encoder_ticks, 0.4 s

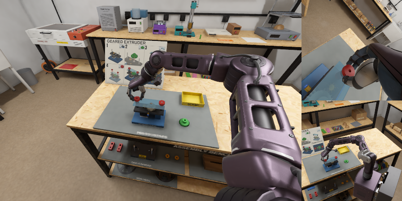R joints 107 49 -109 90 120 -52 -33, 536 -146 134, 0 0 -100, 43 90 0, 21, tips 12 23 104, 20 57 105, 5 56 105, -8 35 48, -18 35 43. Torso joints 605. Base. Head -24 42. Camera 127 -36 493, 68 -30 -67, -40 -92 0
3267,2608,811,3077,3417,1455,1673,21,12,23,104,20,57,105,5,56,105,-8,35,48,-18,35,43,605,0,0,2048,1779,2523

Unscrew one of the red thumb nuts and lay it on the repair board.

3185,2511,911,2853,3568,1172,1210,6,14,42,98,19,46,102,5,47,101,-8,35,47,-18,34,43,604,0,0,2048,1780,2524
